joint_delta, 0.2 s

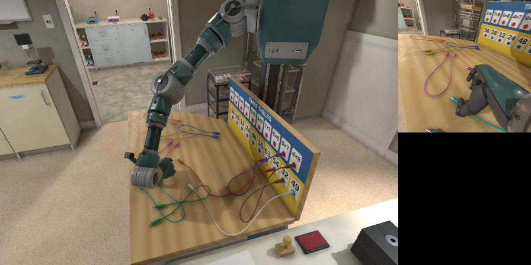R joints 40 40 -74 43 76 -106 -143, 320 -419 24, -36 -37 -85, -88 44 18, 31, tips 16 14 111, 16 77 108, 6 43 74, -10 40 66, -22 39 60. Torso joints 858. Base. Camera 963 -49 689, -80 -24 -55, -26 96 -4

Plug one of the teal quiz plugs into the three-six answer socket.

R500514507525498511524487t501510496i501492500m500500500r500500500l500500500 B500500500
